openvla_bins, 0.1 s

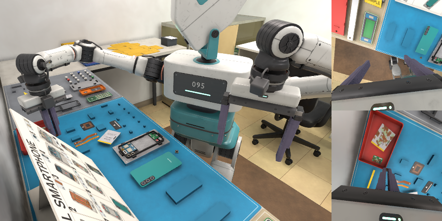R -405 81 759, 0 85 52, 63 -40 66, 7. L 206 89 516, -1 86 52, -90 -23 37, 128. Base. Camera 514, 0 -86 -52

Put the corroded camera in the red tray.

115 127 131 128 141 136 0 128 128 128 128 128 128 255 128 128 128
